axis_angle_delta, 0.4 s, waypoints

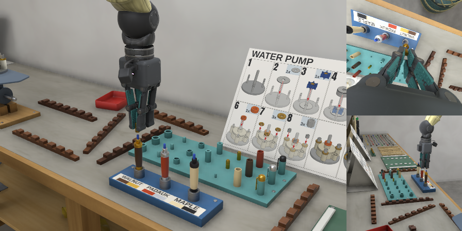R 704 -173 164, 0 0 -100, -18 98 0, 9. Base. Camera 185 -852 509, 63 69 -37, 74 -67 0

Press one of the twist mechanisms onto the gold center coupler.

position: 0.0 0.0 -0.7; gripper: 0.0
base: 0.0 0.0 0.0
